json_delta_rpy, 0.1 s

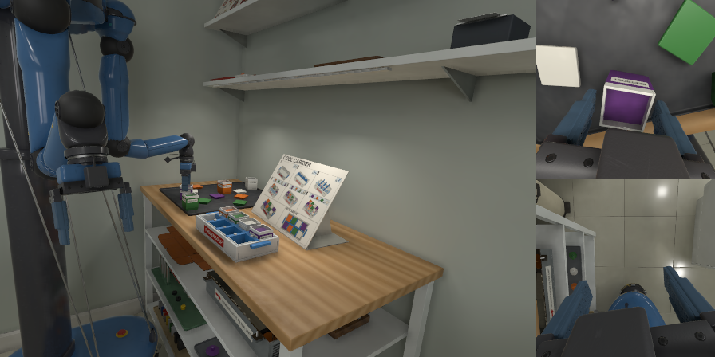R 309 -488 1006, 20 -24 -95, -76 -65 0, 94. L 299 432 866, 0 0 -100, 5 -100 0, 74. Base. Camera 563 -1026 1232, 9 97 -20, 99 -8 6

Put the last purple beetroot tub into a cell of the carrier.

{"left": {"grip": 0.36}}
